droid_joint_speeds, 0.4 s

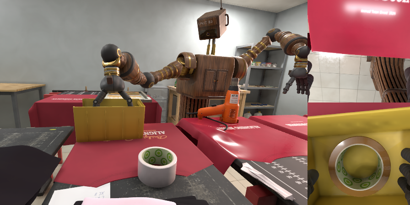R joints 50 57 53 -134 102 -120, 560 -718 83, 25 5 -97, 1 -100 -5, 115, tips 0 -67 145, 23 65 146, 0 65 147, -23 65 147. L joints -10 141 120 -47 57 -68, 435 369 171, 0 0 -100, 0 -100 0, 126, tips 0 76 145, 23 -74 147, 0 -74 147, -23 -74 147. Torso joints 688. Camera 1131 -702 247, -95 23 -20, 23 97 5

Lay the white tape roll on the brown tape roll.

[0.34, -0.08, 0.21, -0.16, 0.13, 0.38, 0.05, 0.000, -0.006, 0.000, 0.000, 0.007, 0.000, 0.000, 0.007, 0.000, 0.000, 0.009, -0.002, -0.01, 0.01, -0.01, 0.01, -0.01, -0.01, 0.00, 0.000, 0.000, 0.000, 0.000, 0.000, 0.000, 0.000, 0.000, 0.000, 0.000, 0.000, 0.000, 0.000]
